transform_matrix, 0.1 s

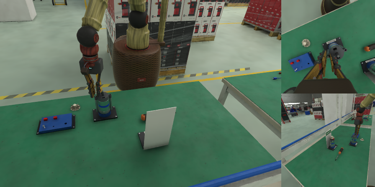R 507 -310 150, 0 0 -100, 28 96 0, 13. Base. Camera 1233 -266 677, -77 20 -60, 22 98 4
matrix: -0.960 0.279 -0.004 0.507 0.279 0.960 -0.002 -0.310 0.003 -0.003 -1.000 0.150; gripper: 0.013
base: 0.000 0.000 0.000

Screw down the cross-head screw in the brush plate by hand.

matrix: -1.000 -0.006 0.000 0.507 -0.006 1.000 -0.002 -0.312 0.000 -0.002 -1.000 0.151
